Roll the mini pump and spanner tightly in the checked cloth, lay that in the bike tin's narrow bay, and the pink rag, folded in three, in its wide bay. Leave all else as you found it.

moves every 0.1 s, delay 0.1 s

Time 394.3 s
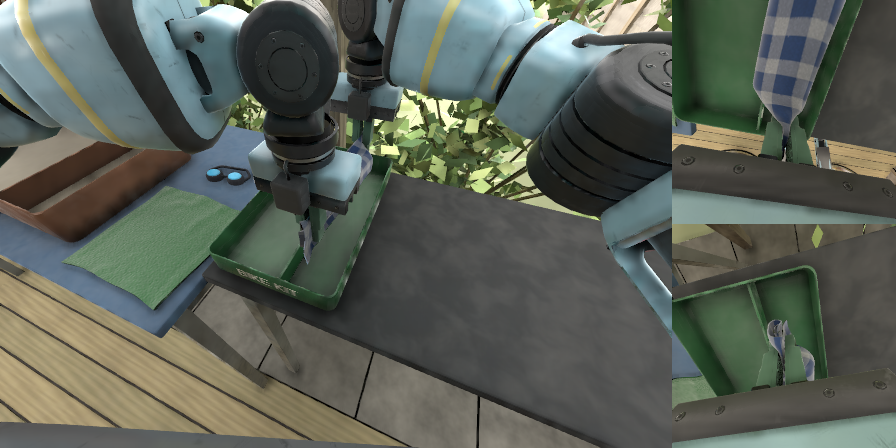C549 R514568358500600499592500461005e555524294 L492569307500600500592500462006e416521298 E503549

R503510497 L503511496
R504519497501499500500 L504520496
R503526498 L503526497
R503528498 L503527498
R504525498 L504525498
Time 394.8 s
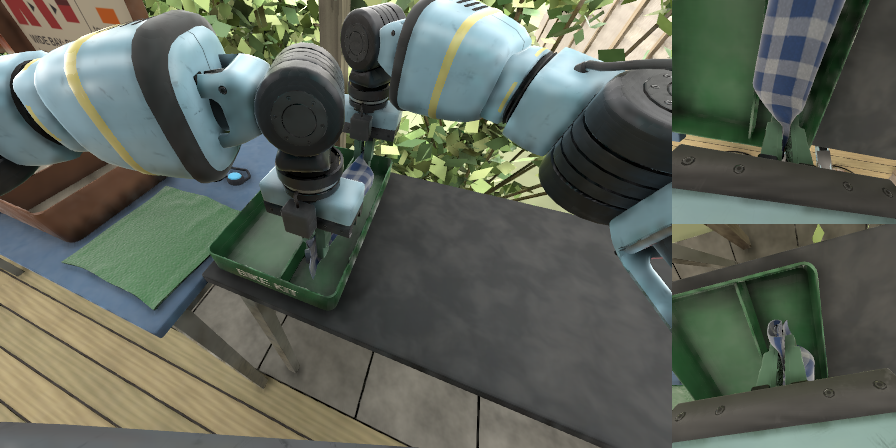C549 R515579356500600500593500462005e562529295 L494580305500600500593500462006e417527299 E503549

R506520497 L506520497
R507516497 L507516496
R505512498 L505512498
R502508500 L502509499
R500504500 Le501499500
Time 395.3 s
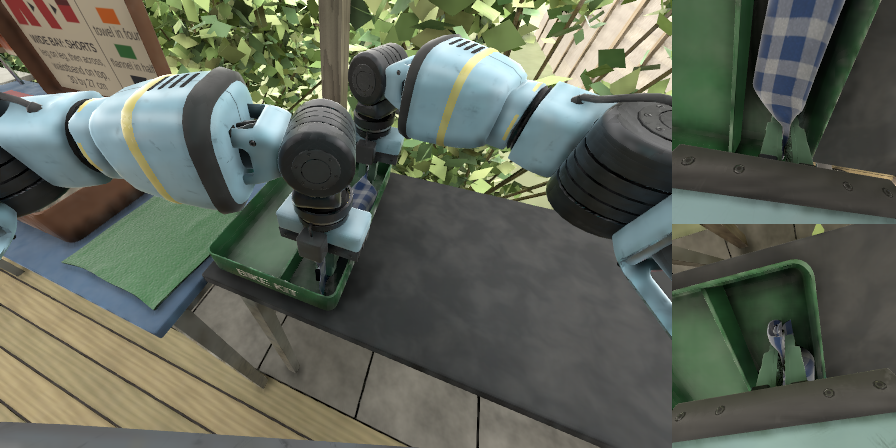C549 R518587355500600500593500462005e567533296 L496588304500600500592500462006e420532300 E503549

L500501499
hold
hold
R500500500500500500521 L500500500500500500520
hold
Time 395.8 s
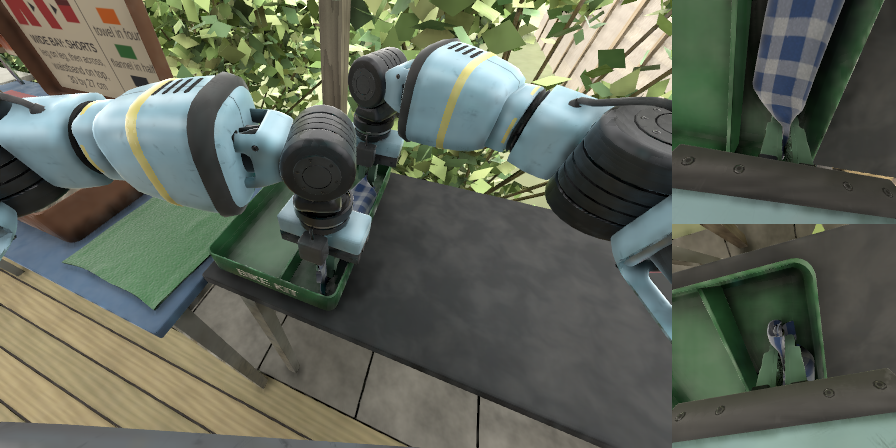C549 R518588355500600500592500462005e567534296 L497589304500600500592500462016e420531300 E503549

hold
hold
hold
hold
hold
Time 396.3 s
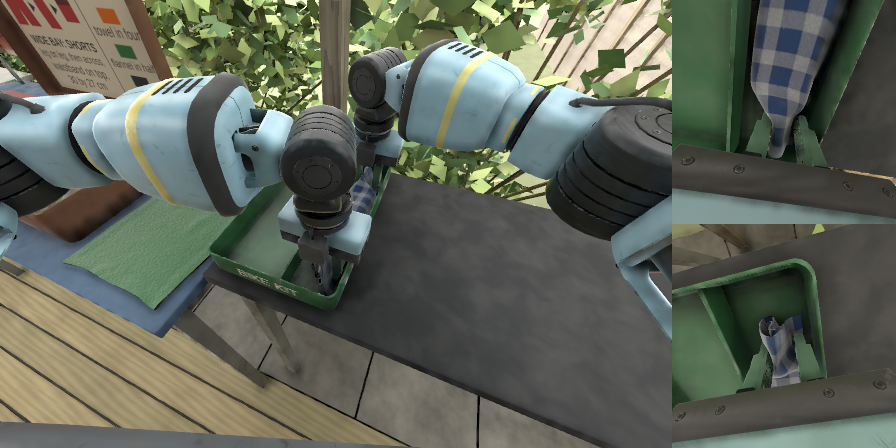C549 R518588355500600500593500462026e567534296 L497589304500600500592500462026e420531300 E503549

hold
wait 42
R500499500 L500498500
R500492500 L500491500
R500484500e499490499 L500482500
R500475500e497484499 L503472499500499500500
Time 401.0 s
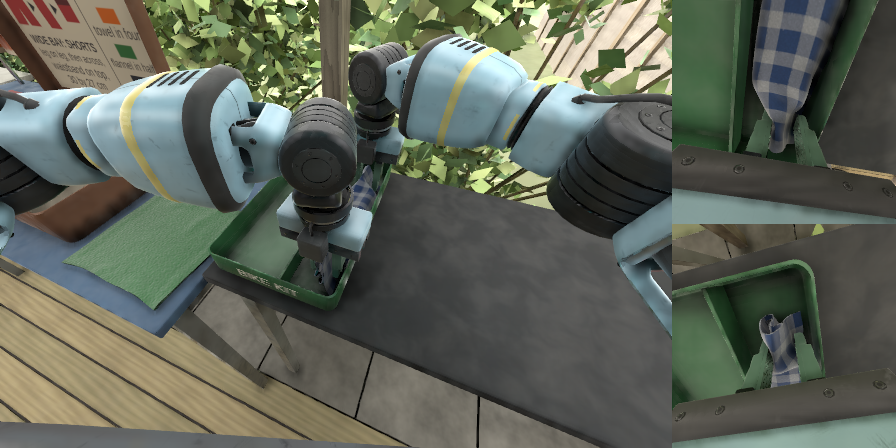C549 R518584355500600500593500462026e567531296 L497585304500600500592500462026e420529300 E503549

R502470499500499500500e499484498 L508467498500498500500
R509474496501496500500e512485496 L522476494500495500500
R518483493503493500500 L537488491500491500500
R527492490504489499500 L548496489500488500500
R532497488505487499500 L552498488500487500500e551492499
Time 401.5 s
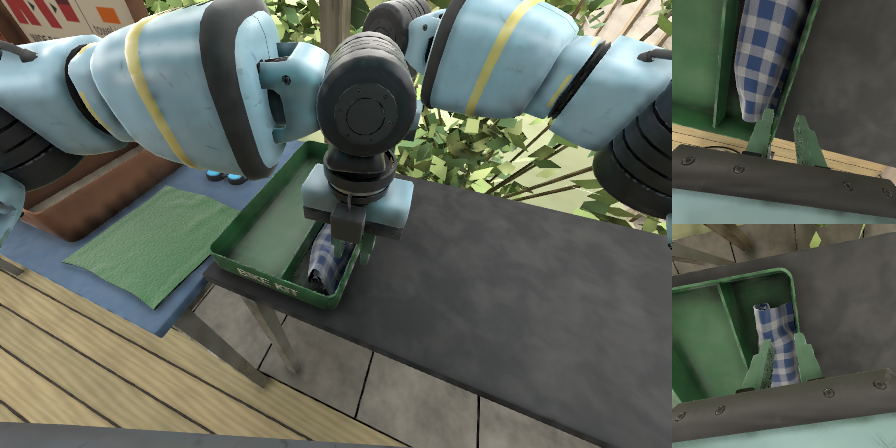C549 R525573352501600504596501472026e577524293 L511574301500600500597500474026e435522300 E503549

R532499486505486499500 L552499487500487500500e551494496
R531499486505486499500 L550500488500488500500e550496493
R525499489504489499500 L541500490500491500500
R518500493503492499500 L529500493500493499500
R509500496 L515500497500496499500
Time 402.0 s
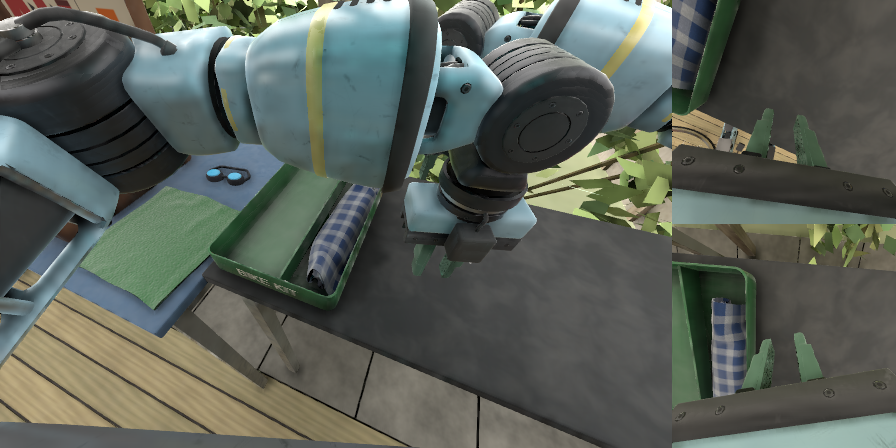C549 R540573346500599514600500494026e596524287 L535574295500600500600500494026e458521297 E503549

hold
hold
hold
hold
B499498499
B499494496
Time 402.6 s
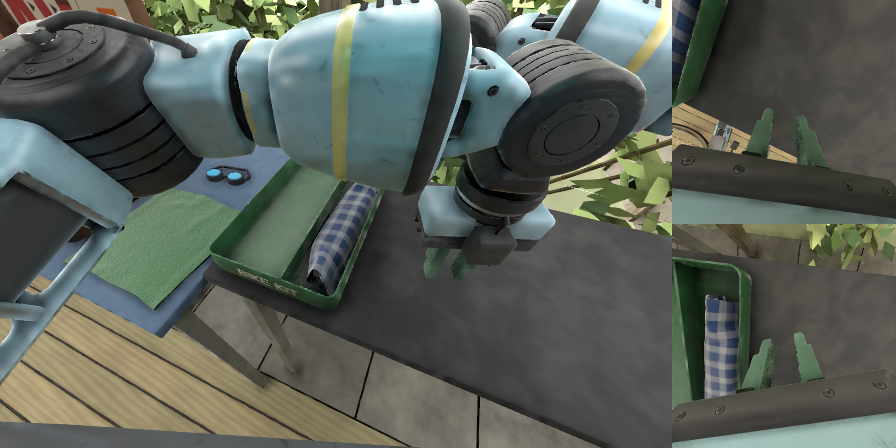C549 R541573346500599514600500495026e598524287 L536574295500600500600500495026e460521297 E503549

B498490493
B496486491
B495482488
B495478486
B494475484
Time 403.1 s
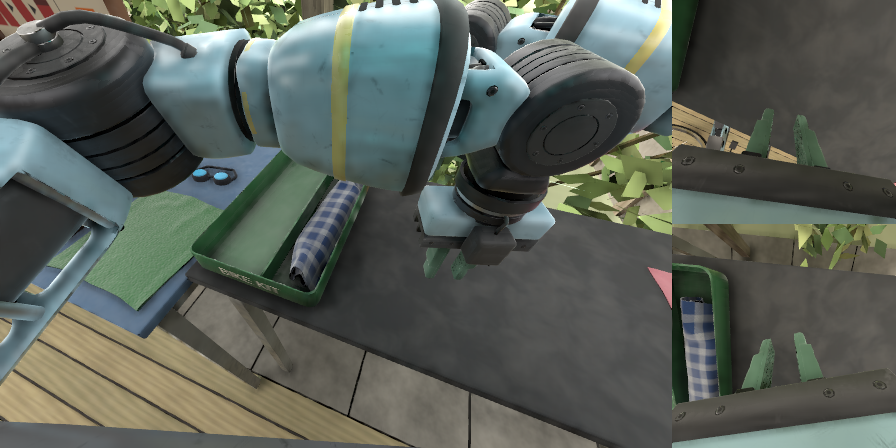C549 R541572346501599514600500495026e599524286 L537574295500600500600500495026e462521297 E503549

L501500500 B493472482
B492470480
B491468478
B490466477
B490464476
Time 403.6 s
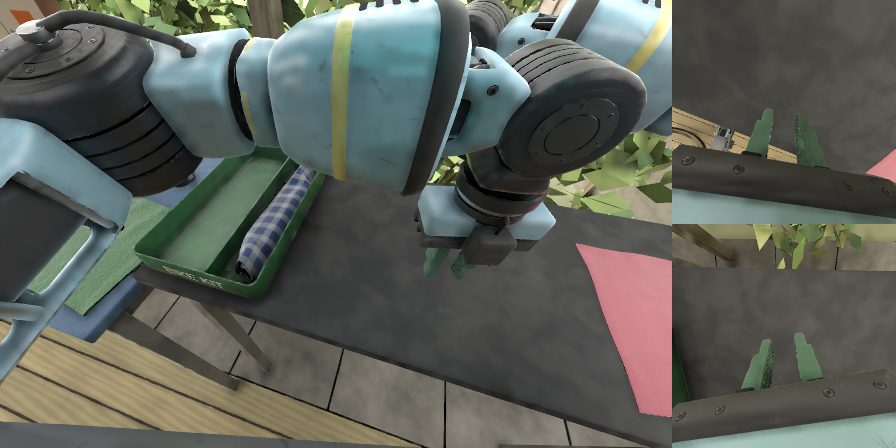C549 R541573346501599514600500495026e600524285 L536574295500600500600500495026e463521297 E503549

B490463476
B490462475
B490463475
B490463475
B491464476
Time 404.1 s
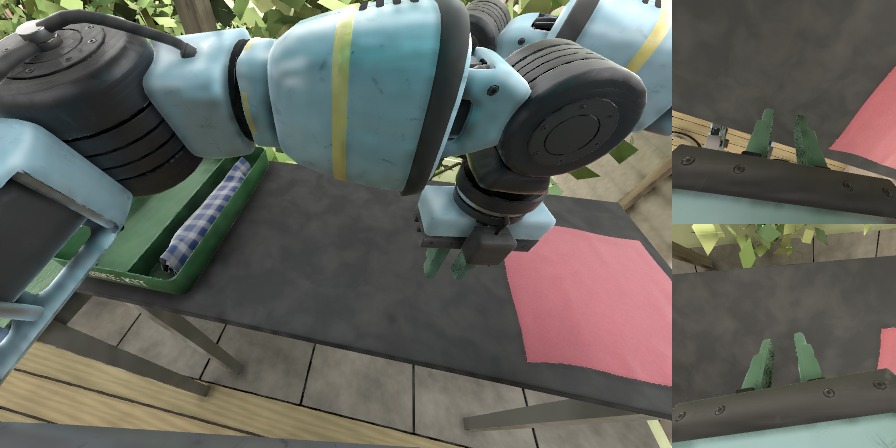C549 R540573346500599514600500495026e600524285 L536574295500600500600500495026e463521297 E503549

B491465477
B491466478
B491468479
B492471481
B493474482
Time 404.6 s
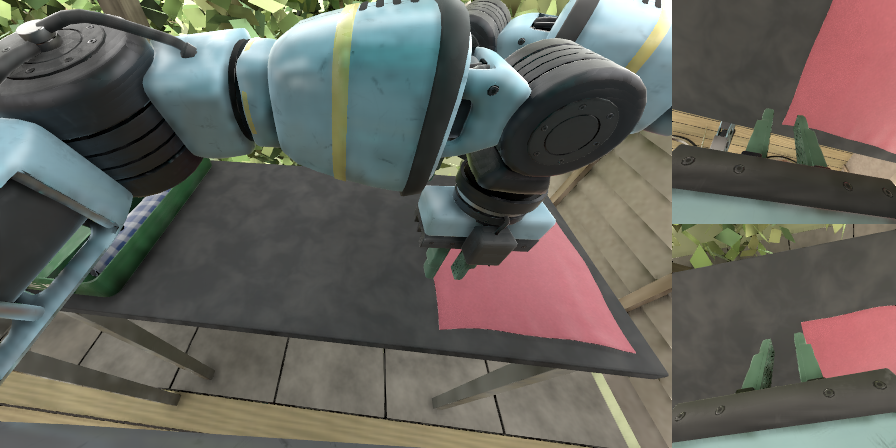C549 R540573346500599514600500495026e599524286 L536574295500600500600500495026e461521297 E503549

B494477484
B495480487
B496484490
B497488492
B498492494
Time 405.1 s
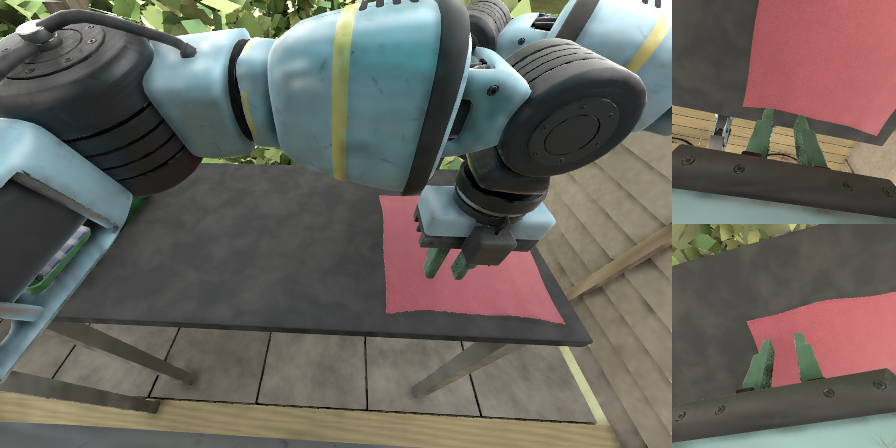C549 R540573346500599514600500495026e598524287 L536574295500600500600500495026e460521297 E503549

hold
hold
hold
hold
hold
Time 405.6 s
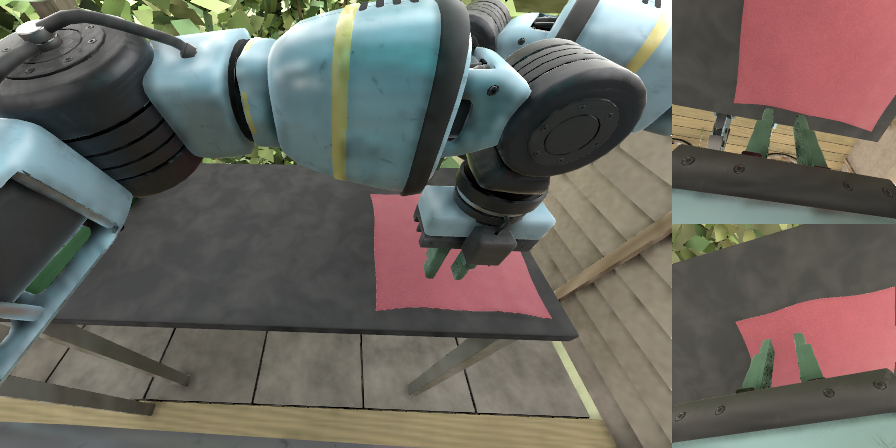C549 R541573345501599514600500495026e597524287 L536574295500600500600500495026e460521297 E503549

hold
hold
R500501500 L500501500
R501507501498500500500 L501506502
R503514501495501500500 L503513503
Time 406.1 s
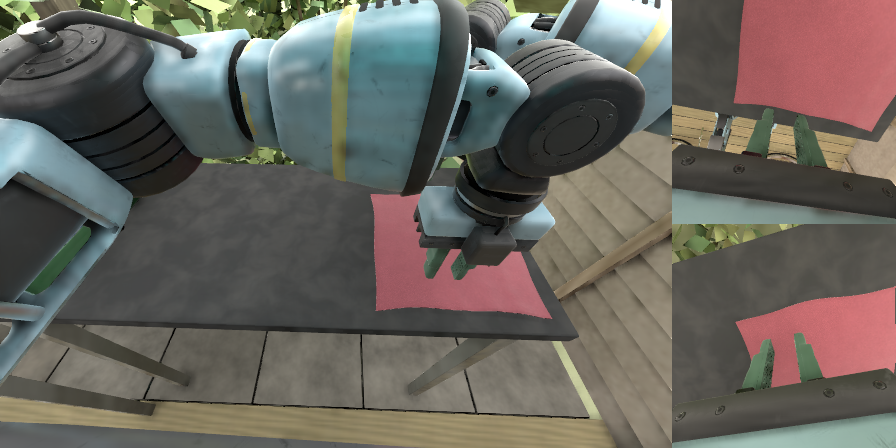C549 R541574346500599512600500495026e597525287 L537575295500600500600500495026e460521297 E503549

R504522502492501500500 L504521505500501500500
R504527502491501500500 L504527506
R503527501493501500500 L503527504500501500500
R502524501 L502524502
R501519501499500500500 L501519501
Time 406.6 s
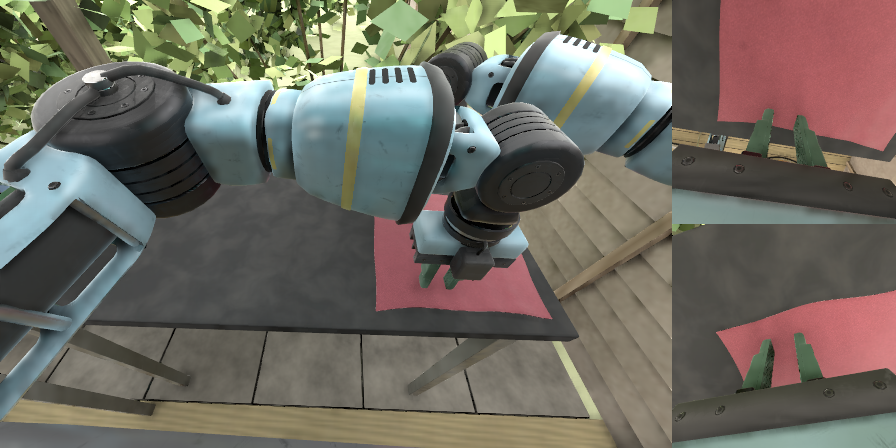C549 R542587346500600500600500493026e594532290 L538588297500600500600500493026e462529298 E503549

R501515500 L500515500
R500510500 L500511500
R500507500e502500499 L500507500e500501499
R500505500 Le499500500
L500506500
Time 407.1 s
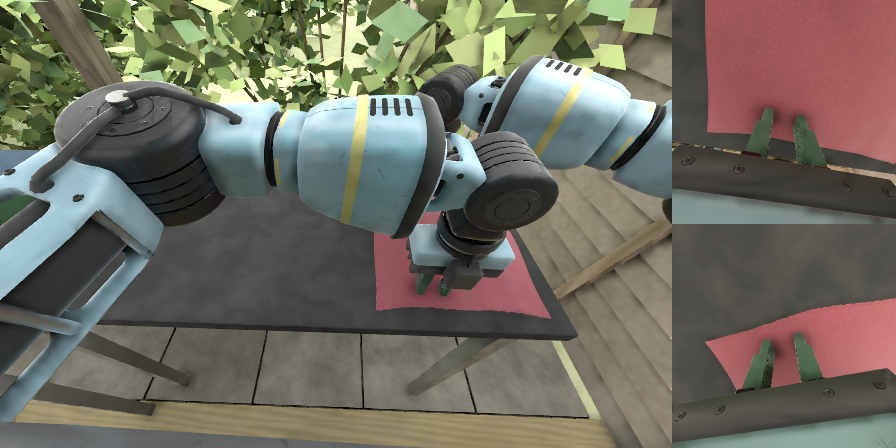C549 R543591347500600500600500493026e594534290 L538592298500600500600500493026e462531299 E503549

hold
hold
R500503500500500500490 L500503500500500500490
R500502500500500500490 L500501500500500500490
R500501500500500500490 L500501500500500500492
R501501500500500500492 L500501500500500500492
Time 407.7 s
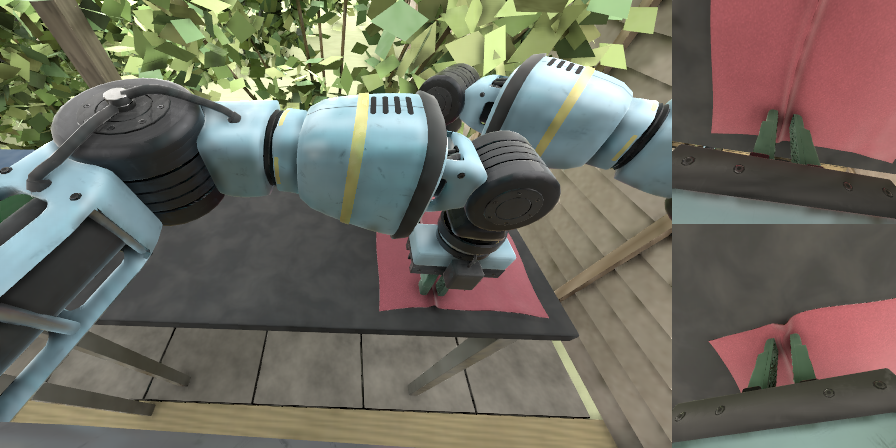C549 R542590347500600500600500493013e594534290 L538592297500600500600500493009e462530298 E503549

R501501500500500500493
L500501500500500500495
hold
hold
R501494497501500501500 L501494497500500499500
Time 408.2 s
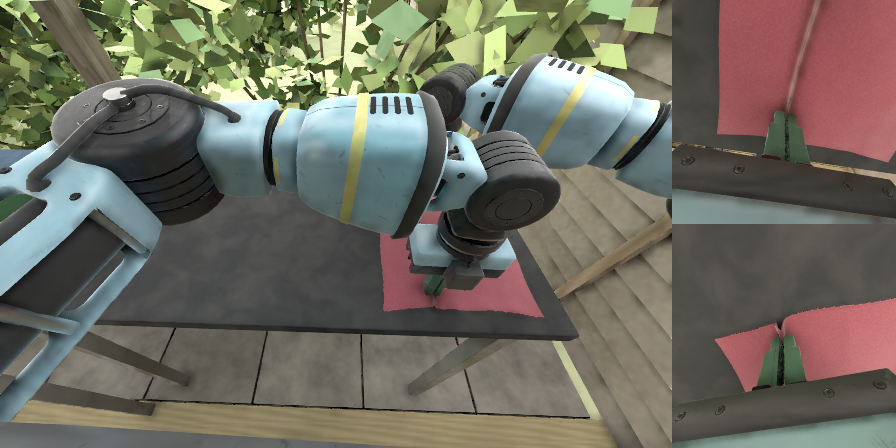C549 R543590347500600500600500493004e595534290 L538592297500600500600500493002e462530298 E503549

R502485494502500502500 L502485494500500498500
R503475490504499503495 L503475490500499497500
R503468488506500504500 L501468488499499496500e493483499
R499464491506503504500 L493465492499502495500e484482501
R493462495505506504500 L484462498499506495500e475485503
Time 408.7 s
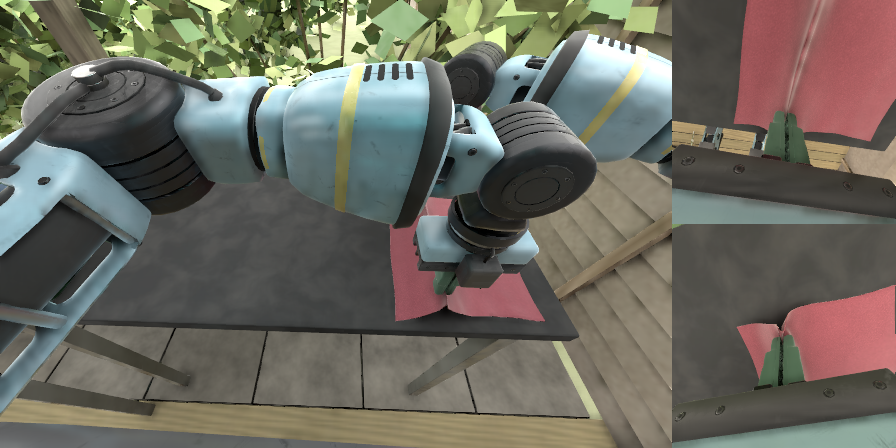C549 R544579342495600508600506493002e603528285 L539580293506600500600494494002e457524298 E503549

R488462498504509504500 L475461503498509495500e467488504
R486460501503511504500 L470460506498511495500e463488503
R485460501503512504500 L467460507498512496500e463488501
R485460501504512504500 L467460508498512496500
R485460502504512505500e490479498 L467461508498512496500
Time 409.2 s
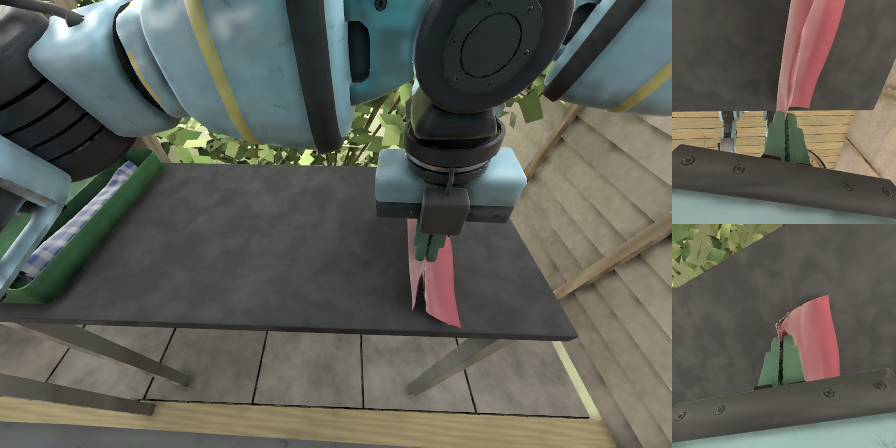C549 R537558342490598517596514475002e600518284 L524558295515599495596484476002e438518299 E503549

R485460502503512505500e488478498 L467460507498512496500
R485460502503512504500e486479498 L467460507499512496500
R485461501504512504500e486480498 L468462507499511496500
R488468501503510503500e488484498 L474469506499509497500
R492477501502507502500e491488498 L482477504499507498500
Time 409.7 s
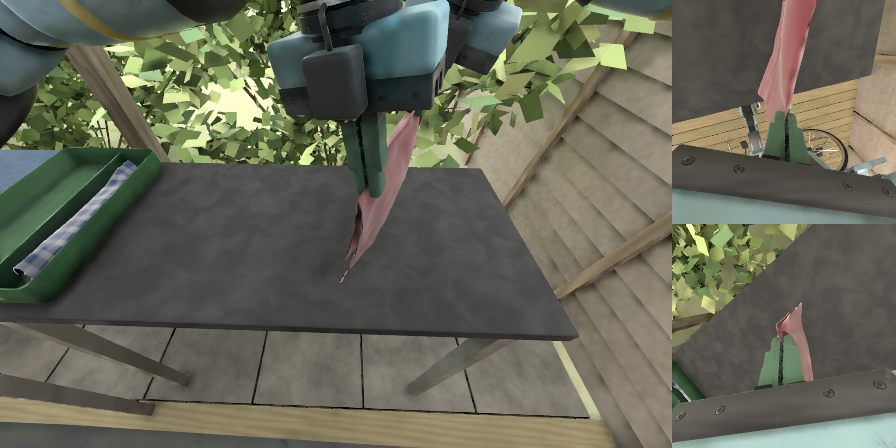C549 R529536342487596526587524456002e593507283 L506537299522597489587476456002e424514297 E503549

R497490501501503501500 L491489502
R500497501
L500500500500500500500
R500500500
hold
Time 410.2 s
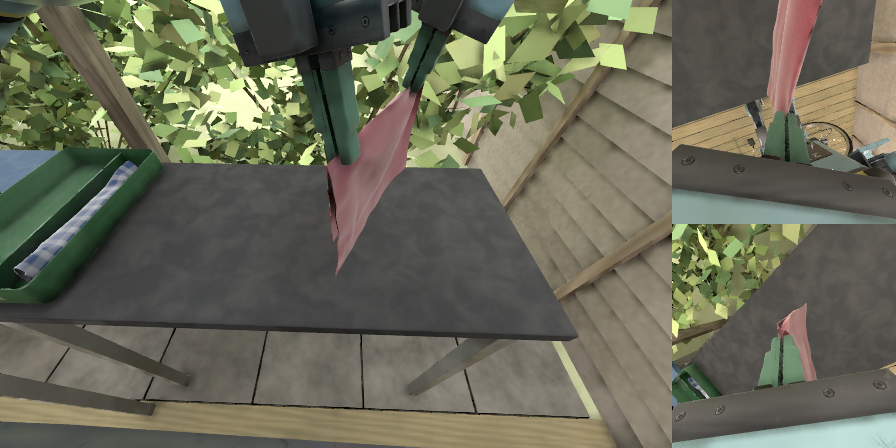C549 R527531342487595527584525453002e591505283 L502532300522597487584474453002e422513296 E503549

B500501501
B502504503
B503508506
B505512510
B506516513
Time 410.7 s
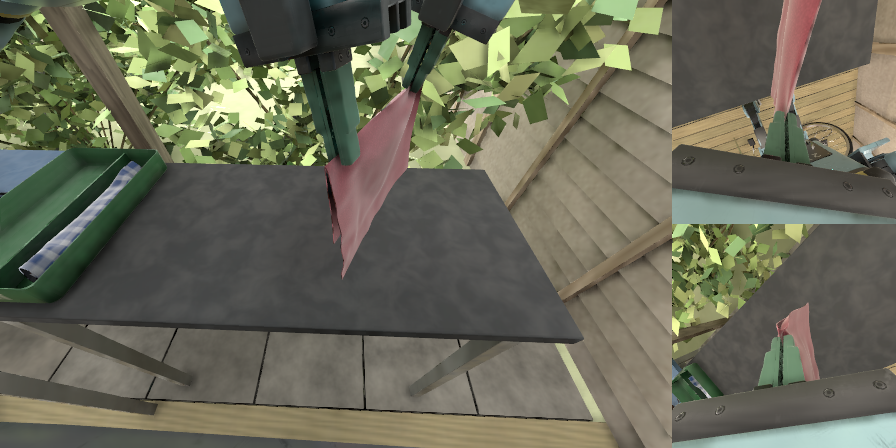C549 R527531342487595528584526453002e590505284 L502532300522597487584475453002e421513297 E503549

B507519515
B508522517
B509525520
B511528522
B512530524
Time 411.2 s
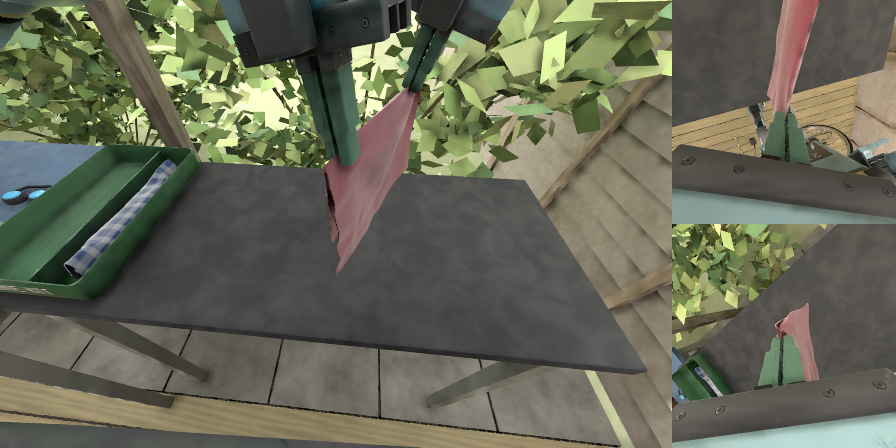C549 R527531342487595528584525453002e589505284 L502532300522597487584474453002e419513297 E503549

B512532526
B512534527
B513536528
B514537530
B514538531
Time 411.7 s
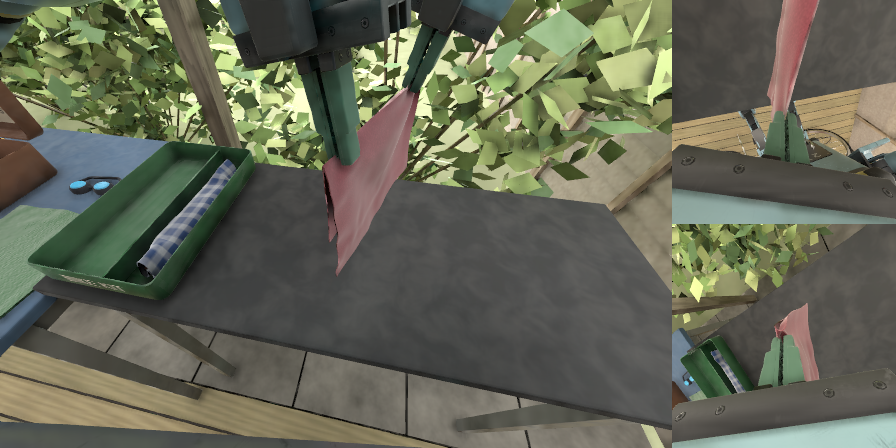C549 R527531342487595528584525453002e588505285 L502532300522597487584474453002e419513297 E503549

B514539531
B514539531
B514538530
B514538530
B513537530
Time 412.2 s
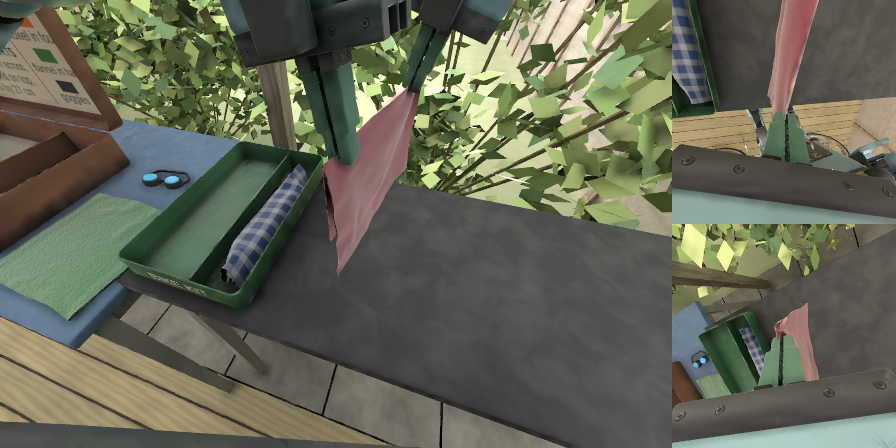C549 R527531342487595527584525453002e588505285 L502532300522597487584474453002e419513297 E503549

L500500500 B513535528
B512534527
B512532525
B511529523
B510526521
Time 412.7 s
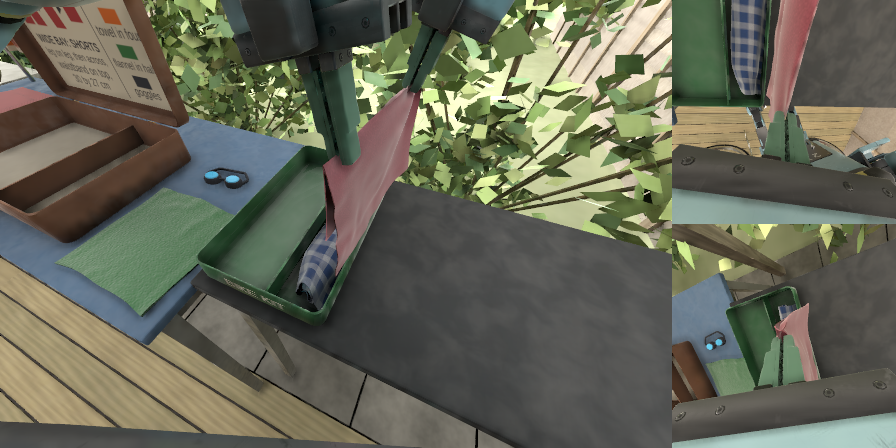C549 R527531342487595527584525453002e589505284 L503532300522597487584474452002e420513297 E503549

B509523519
B508520517
B506517514
B505514511
B504510508
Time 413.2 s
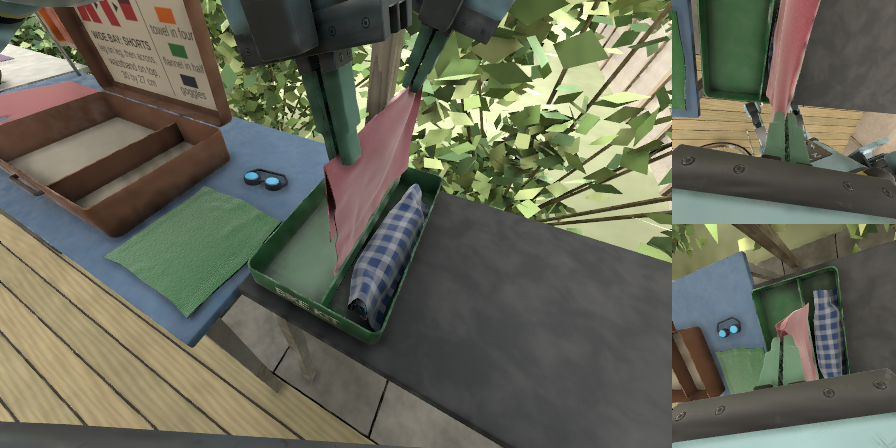C549 R527531342487595527584525453002e591505283 L503532300522597487584474452002e421513296 E503549

B503507505
hold
hold
hold
hold
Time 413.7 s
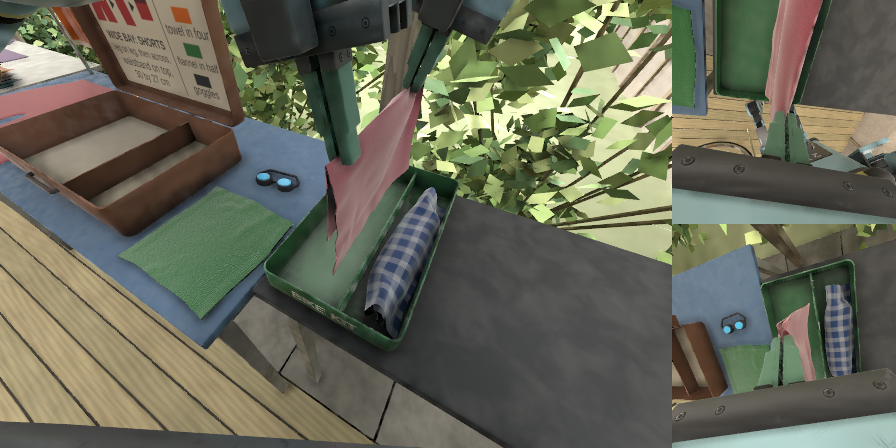C549 R527531342487595528584525453002e591505283 L503532300522597487584474453002e422513297 E503549

hold
hold
hold
hold
hold
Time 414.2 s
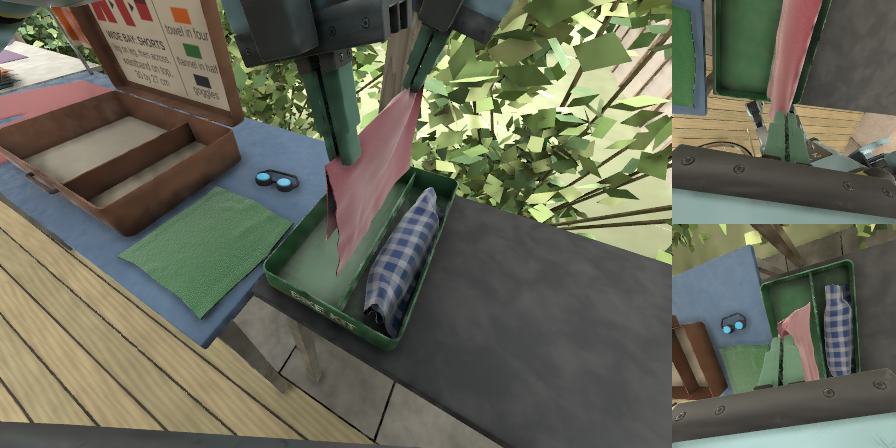C549 R527531342487595528584525453002e591505283 L503532300522597487584474452002e422513297 E503549

hold
hold
R502509500499500500500 L501509501500500501500
R504520499498500499500 L501520502501500502500
R505531501497500498500 L500531503501500502500
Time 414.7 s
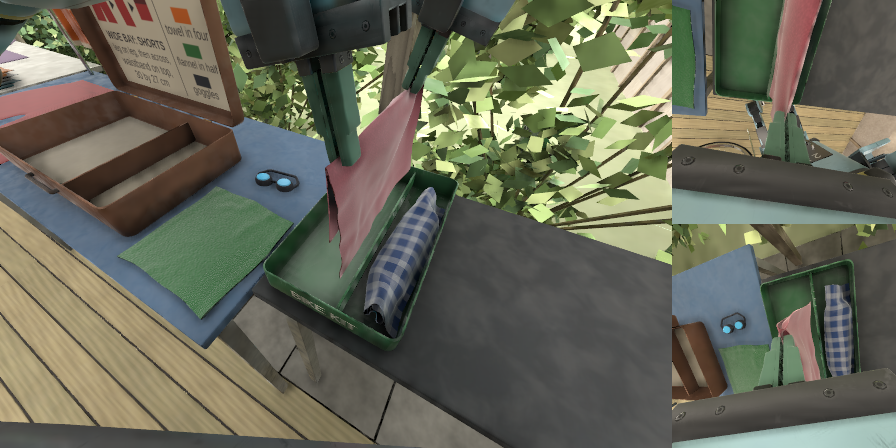C549 R528534342487596527584525452002e593507283 L503535300521597487584475452002e422515297 E503549

R502537502497500498500 L497537505502500502500
R493537506496500498500 L490538508502500503500
R484533510496499498500e481511512 L483533511502500503500
R476529513497499498500e473509513 L476528514502500503500
R471525515498500499500e468510513 L472524516
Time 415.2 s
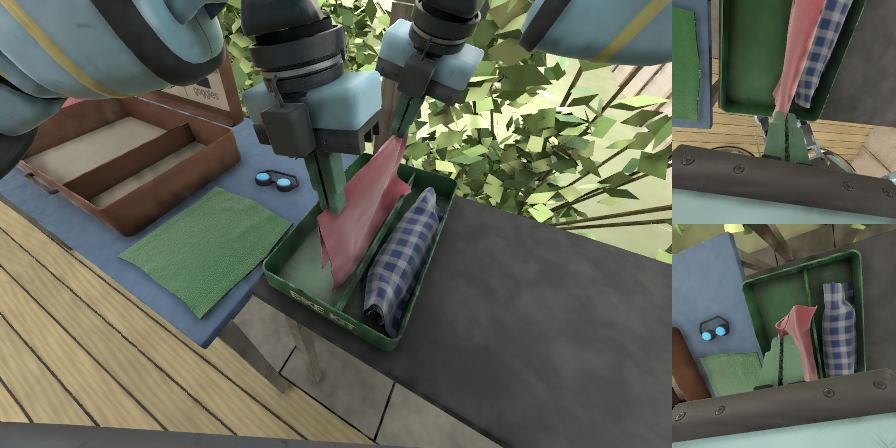C549 R524553346491598520585518451002e586515289 L497554304516598491585481451002e415525298 E503549

R470524516498500499500e465511512 L470523517501500502500e475511495
R471523516497499499500 L471523517501500503500
R475522515497499498500 L475522515502500503500
R482522511498500498500 L481522511502500503500
R497518502498500499500 L497517502502500503500
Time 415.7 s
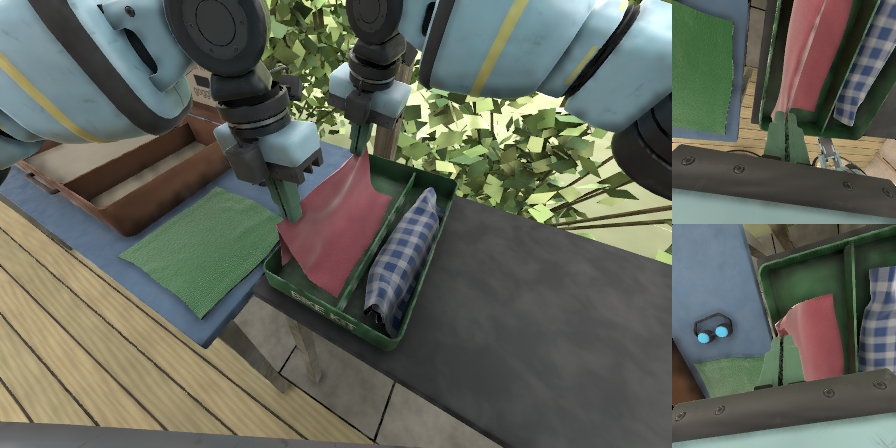C549 R509566354493599514586513451002e567522294 L483567313512599493586486451002e404532295 E503549

R513514493497500499500 L513514493
R522512488497500499500 L523512487501500502500
R524512486497500499500 L524512486502500503500
R523513486497499498500e524502497 L522514487502500503500
R521516488496499498500e519502497 L520516488502500503500
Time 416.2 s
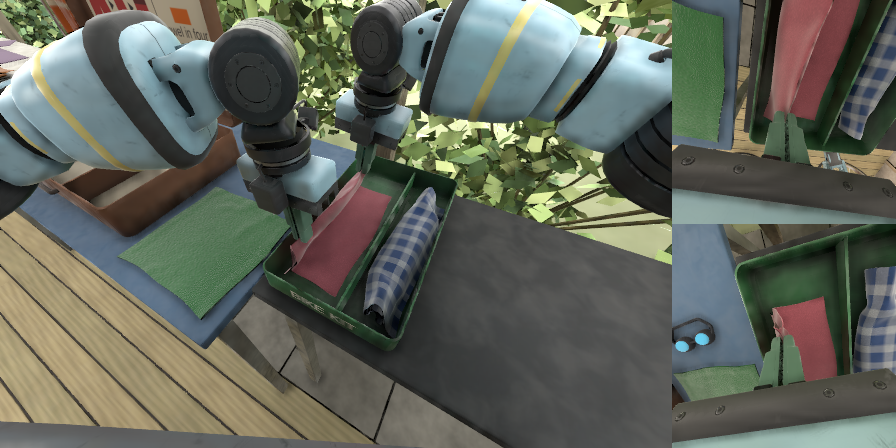C549 R517574350495599510586509450002e578525293 L490575308507600496586492450002e413534299 E503549

R518519490495500498500e513507499 L518519490502500503500
R515521491495500497500 L515521491502500503500
R511521493496500497500 L511520494502500503500
R508519495497500498500 L507519496
R505515497498500499500 L505515497501499501500
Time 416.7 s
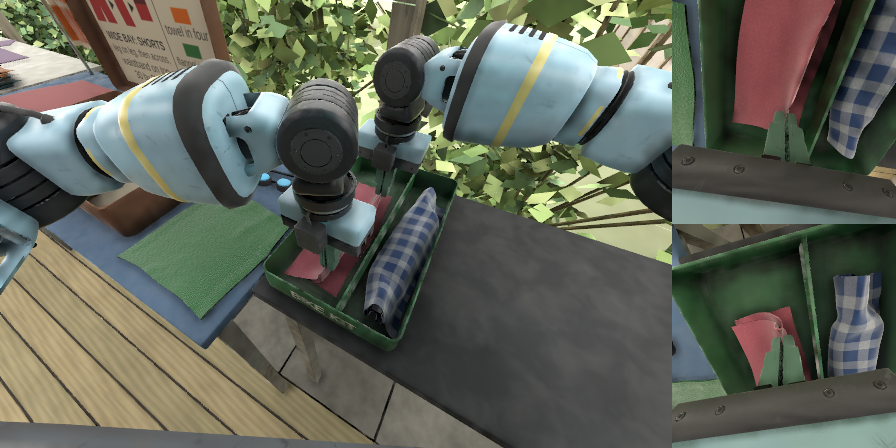C549 R525584345500600502587501450002e583530293 L499585304501600500587499450002e422537301 E503549

R502511499 L503511498e505502501
R501505500499500500500 L501505500500500501500e501497500
Le501499500
R500500500 L500501500
hold
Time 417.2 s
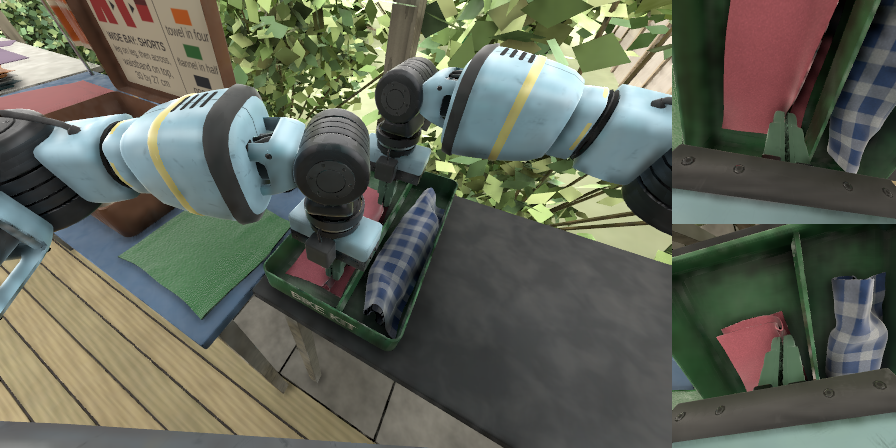C549 R527588344500600500587500450002e584532293 L500590303500600500587500450002e423538302 E503549

L500499500
R500500500500500500522 L500499500500500500522
hold
hold
hold
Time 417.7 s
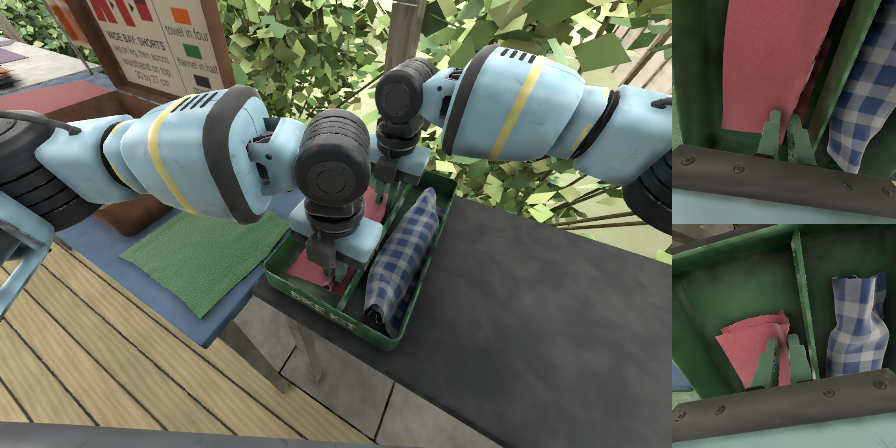C549 R527588344500600500587500450024e584531293 L500589303500600500587500450024e423538301 E503549

hold
R500494500 L500495500
R500486500 L500487500
R500477500 L500477500
R500469500 L499469500
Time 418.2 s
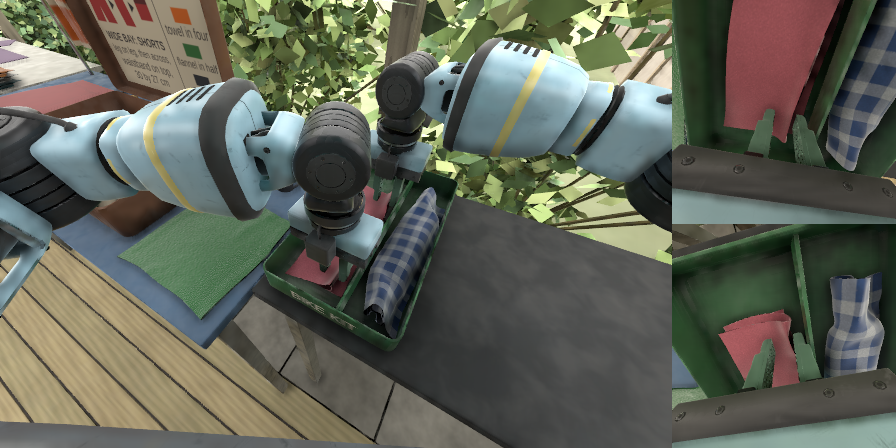C549 R527584344500600500587500450024e584529293 L500585303500600500587500450024e423535301 E503549

R502466494502500500500e505480495 L492466499500500499500
R504467486503500501500e515479491 L483468498499500498500e481484494
R506469479504501502500e523481488 L474469496498501497500
R506470473505501503500 L468470496497501495500
R508472471506501504500 L465472496497501495500
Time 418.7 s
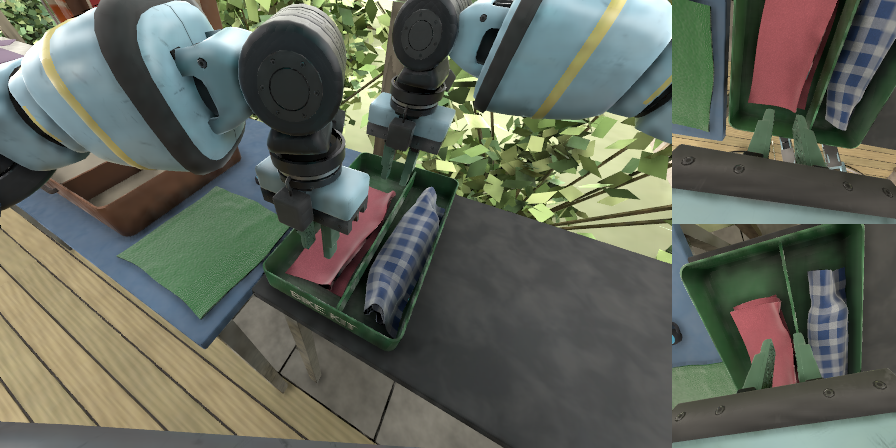C549 R528566337498600505586505450024e592519288 L491567302504600498586496450024e411528298 E503549

R508471471506501504500 L464472496497500496500
R507475475504500503500 L470476497497500496500
R505482481503500502500 L478482498498500497500
R503490489 L487490499
L495496499499500500500
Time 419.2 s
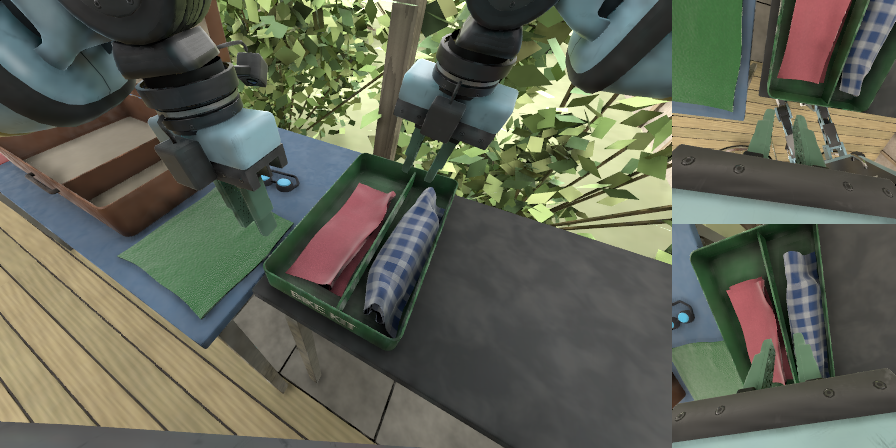C549 R532554324492599515585514450024e603514281 L476555300512599494586487450024e397526291 E503549

R500500500
hold
hold
hold
hold
